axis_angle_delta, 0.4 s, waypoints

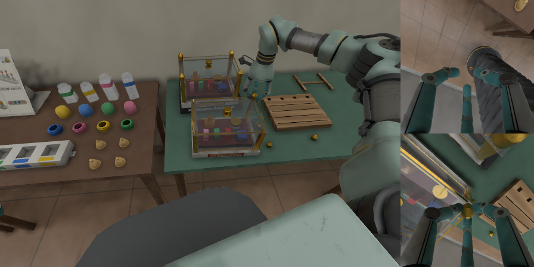R 547 -428 175, 0 0 -100, -10 -100 0, 19, tips 0 -17 146, 16 9 146, -14 9 146. L 299 344 272, 0 0 -100, 67 -74 0, 34, tips 0 25 146, 21 -13 147, -22 -13 147. Base. Camera 93 -26 638, 58 -21 -79, -34 -94 0

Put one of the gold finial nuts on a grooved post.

right position: 0.0 0.0 -0.1; rotation: 0.00 0.00 -1.00 63.1; gripper: 0.5; thumb: 0.0 1.0 -0.5; index: -1.4 -0.7 -0.7; middle: 1.4 -0.8 -0.8
left position: 0.0 0.0 0.0; thumb: 0.0 0.0 0.0; index: 0.0 0.0 0.0; middle: 0.0 0.0 0.0
base: 0.0 0.0 0.0
